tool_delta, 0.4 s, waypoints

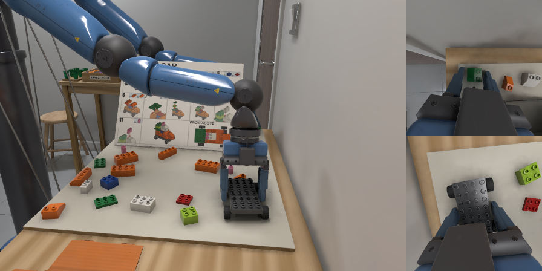R 96 362 569, 0 97 -25, -100 -1 -1, 76. L 208 370 1050, 46 88 -13, -28 0 -96, 47. Base. Camera 396, 1 36 93, 100 -1 0

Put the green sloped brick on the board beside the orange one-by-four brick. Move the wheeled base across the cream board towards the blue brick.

R500500499500500500477 L500500500500500501453 B500500500
